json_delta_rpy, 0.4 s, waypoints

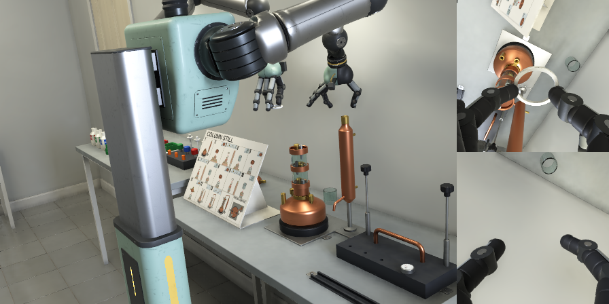R 628 14 381, 29 23 -93, -56 83 3, 57, tips 0 -39 145, 23 102 129, 0 37 147, -23 102 129. L 441 131 410, 1 -1 -100, 93 36 0, 30, tips 0 26 144, 23 -83 143, 0 -23 146, -23 -81 144. Base. Camera -519 -1119 674, 50 83 -26, 83 -54 -11

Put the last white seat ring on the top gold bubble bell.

{"right": {"position": {"x": 0.4, "y": -1.0, "z": -0.2}, "thumb": {"thumb_x": 0.0, "thumb_y": -0.5, "thumb_z": 0.7}, "index": {"index_x": 0.0, "index_y": -0.3, "index_z": 0.7}, "middle": {"middle_x": 0.0, "middle_y": 0.4, "middle_z": 0.0}, "ring": {"ring_x": 0.0, "ring_y": -0.3, "ring_z": 0.5}}, "left": {"position": {"x": -18.3, "y": -102.7, "z": -59.1}, "rotation": {"roll": -0.1, "pitch": 0.1, "yaw": -21.0}, "grip": 0.13, "thumb": {"thumb_x": 0.0, "thumb_y": -8.0, "thumb_z": -2.9}, "index": {"index_x": 0.0, "index_y": 0.4, "index_z": 0.2}, "middle": {"middle_x": 0.0, "middle_y": 12.0, "middle_z": -4.0}, "ring": {"ring_x": 0.0, "ring_y": 0.2, "ring_z": 0.1}}, "base": {"forward": 0.2, "left": 0.0, "turn_left": 0.0}}
